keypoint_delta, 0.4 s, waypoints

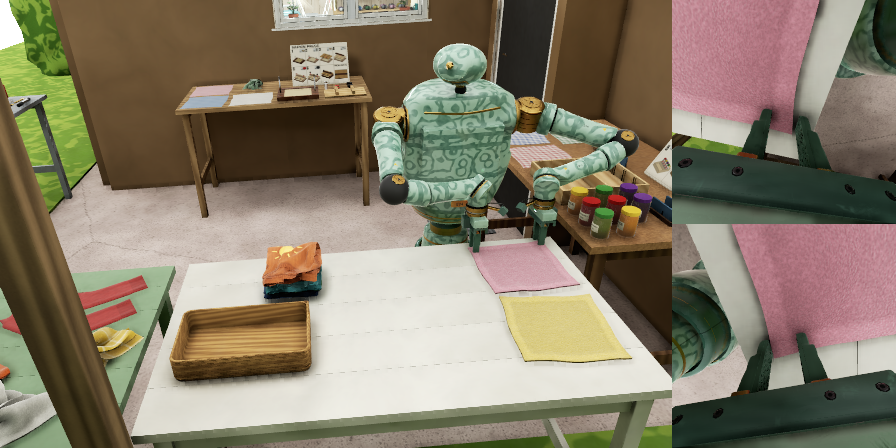R 418 918 1479, 1 100 -5, 5 -5 -100, 30. L 642 918 1505, 0 100 -5, -7 5 100, 30. Base. Camera 1736, -2 48 88, 100 5 0

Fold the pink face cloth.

R500502500 L501503499498499502498500502 B500500500
